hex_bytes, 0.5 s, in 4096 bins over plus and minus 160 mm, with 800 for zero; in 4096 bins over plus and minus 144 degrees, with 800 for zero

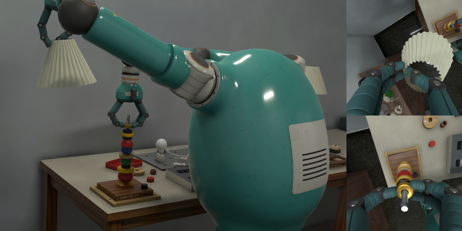R -125 372 1621, -1 100 0, 90 1 43, 19, tips 0 -20 129, 12 17 130, -12 17 130. L -336 99 1445, -21 98 -3, 97 22 9, 0, tips 0 8 145, 12 -7 147, -12 -6 147. Base. Camera 601, 1 19 98, 100 -7 0

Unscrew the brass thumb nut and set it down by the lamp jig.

7FC7FC6E4800800800F778007CD82780082981880082D819800800800800800800FFF800800800800800800800800800800800800
